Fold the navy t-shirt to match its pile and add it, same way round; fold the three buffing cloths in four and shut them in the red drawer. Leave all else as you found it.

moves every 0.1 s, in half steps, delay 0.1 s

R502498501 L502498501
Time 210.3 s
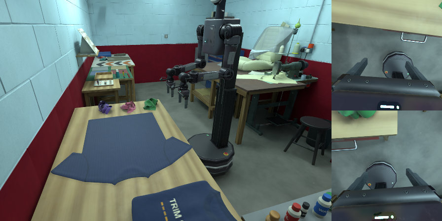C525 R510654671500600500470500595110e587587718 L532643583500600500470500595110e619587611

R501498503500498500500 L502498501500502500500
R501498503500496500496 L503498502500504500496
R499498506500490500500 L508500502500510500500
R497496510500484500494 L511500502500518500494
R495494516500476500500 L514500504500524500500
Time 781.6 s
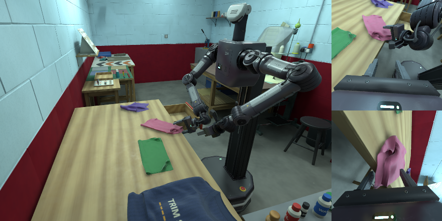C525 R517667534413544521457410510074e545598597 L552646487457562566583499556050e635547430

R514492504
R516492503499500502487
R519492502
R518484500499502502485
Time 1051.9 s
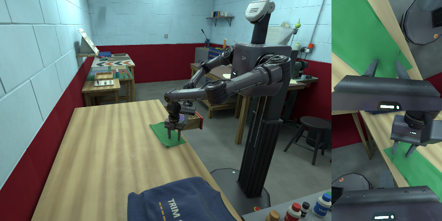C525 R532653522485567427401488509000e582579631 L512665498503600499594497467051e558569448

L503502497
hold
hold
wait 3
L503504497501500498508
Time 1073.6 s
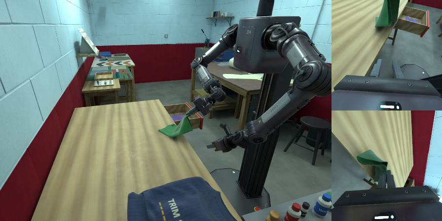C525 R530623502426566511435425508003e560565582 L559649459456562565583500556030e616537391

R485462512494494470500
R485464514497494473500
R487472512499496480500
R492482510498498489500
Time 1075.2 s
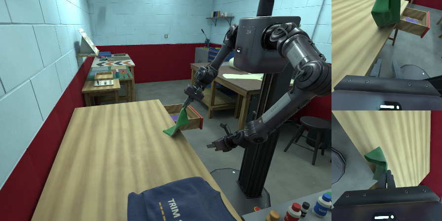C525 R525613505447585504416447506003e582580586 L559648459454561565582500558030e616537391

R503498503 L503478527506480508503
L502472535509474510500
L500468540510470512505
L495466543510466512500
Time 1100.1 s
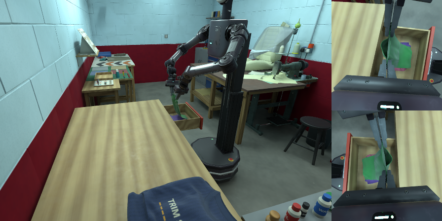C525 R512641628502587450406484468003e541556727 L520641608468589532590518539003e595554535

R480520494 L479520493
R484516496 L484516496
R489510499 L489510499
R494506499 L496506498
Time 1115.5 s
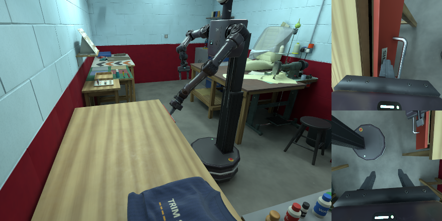C525 R544623692505598483404500472064e566525767 L507681615446582484579557523000e578570577

L486496492
L484496491
L484496491
L484496491
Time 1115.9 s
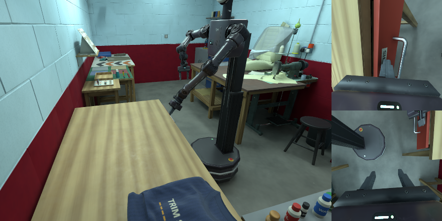C525 R544623692505598483404500472064e566525767 L505681614446582484579557523000e578570577

L484496491
L484496491
L486496492
L486496492
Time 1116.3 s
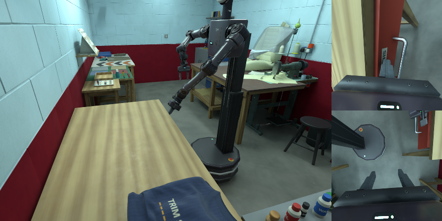C525 R544623692505598483404500472064e566525767 L503681614446582484579557523000e578570579

L484496491
L484496491
L486496492
L486496492
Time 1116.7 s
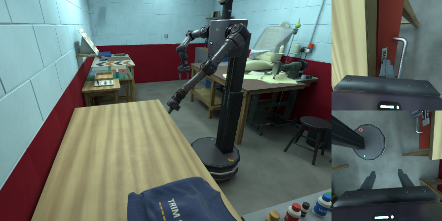C525 R544623692505598483404500472064e566525767 L501681613446582484579557523000e577570580

L484496491
L484496491
L484496491
L481496490
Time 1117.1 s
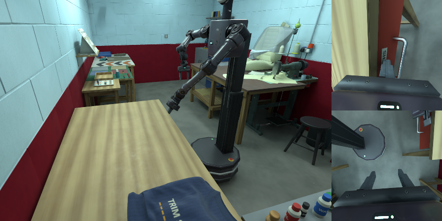C525 R545623692505598483404500472064e566525767 L500681613446583484579556522000e577569581

L476496489
L499500497499500502500
L500498496
hold
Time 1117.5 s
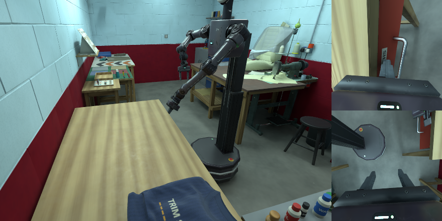C525 R544623692505598483404500472064e566525767 L500681613446583484580556523000e577570581

hold
hold
hold
L504490497500500504500
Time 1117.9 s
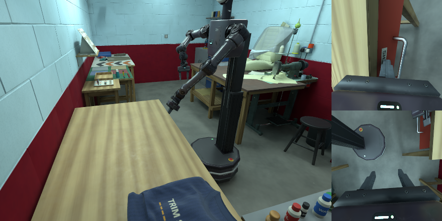C525 R544623692505598483404500472064e566525767 L500681613446583484580556522000e577570581

L512484499
L529480502500500500500
L543472505
L553460503501498498500
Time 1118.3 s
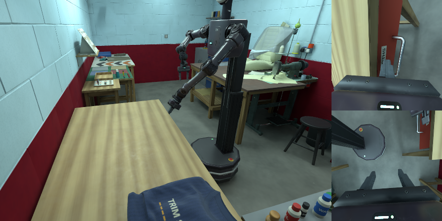C525 R544623692505598483404501472064e566525767 L504677613445582484579557522000e577569575

L559454500502498496510
L560450494504500497508
L558452488507502495514
L557454478508502493500e523474433
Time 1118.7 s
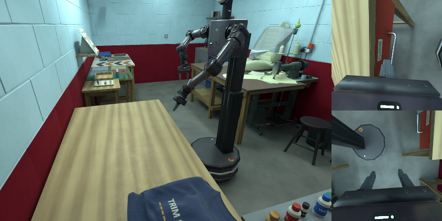C525 R544623692505598483404500472064e566524767 L517667613447584486580555524000e581566561

L555452470510502494516
L556452464510502494500
L557454458509502491521
L555454452509502491500
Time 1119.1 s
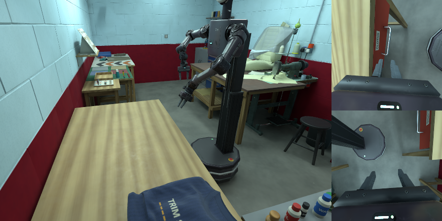C525 R544623692505598483404500472064e566524767 L529657606451587493583549526028e587559545

L556454451511502492508
L555454452511502492500
L557454453509502491506e550450445
L558456456508502489500e547450455
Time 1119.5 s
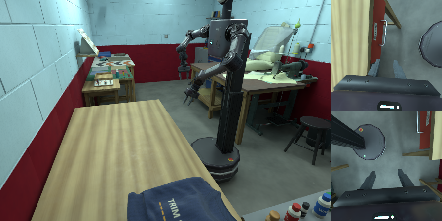C525 R544623692505598483404500472064e566524767 L541646596457590500586541529043e599551531

L558458456509502484506e548452462
L559460457509502480500
L559458457507502479506
L559460457507502479500
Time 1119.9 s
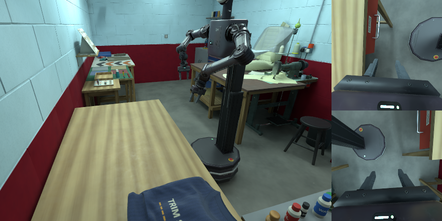C525 R544623692505598483404500472064e566524767 L553637586468595507591528529055e611540521

L559460457507502479506
L560460455507502479500
L555462457508502481503
L547468464507502483500
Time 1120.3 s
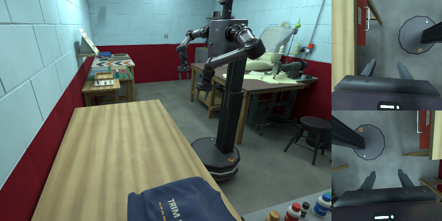C525 R544623692505598483404500472064e566524767 L566628577484598513595512529065e622529517

L538474471505500487500
L527482480503500490500
L516490488
L507496495
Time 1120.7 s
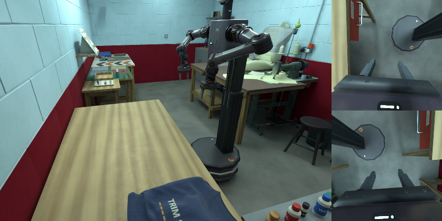C525 R544623692505598483404500472064e566525767 L573623571492598516596503529065e630523516

L504498500501500498500
hold
hold
hold
hold
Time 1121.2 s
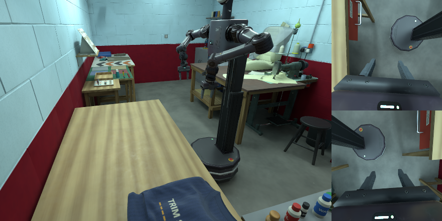C525 R544623692505598483404500472064e566525767 L574623570493598516596502529065e631523516

L502500501
L501500503
hold
hold
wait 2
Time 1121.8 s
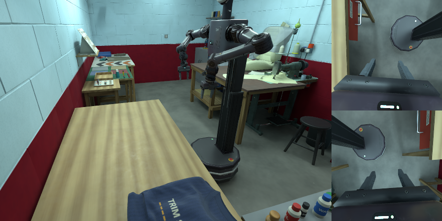C525 R544623692505598483404500472064e566525767 L574623571493598516596502529065e630523516

hold
hold
hold
hold
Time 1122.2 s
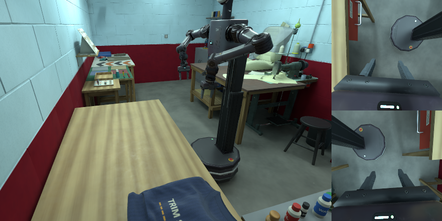C525 R544623692505598483404500472064e566525767 L574623571493598516596502529065e630523516

hold
hold
hold
hold
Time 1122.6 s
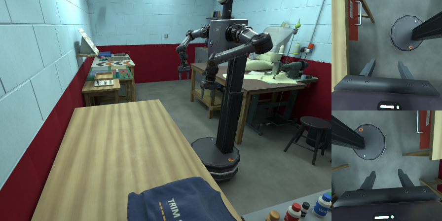C525 R544623692505598483404500472064e566525767 L574623571493598516596502529065e630523516

done
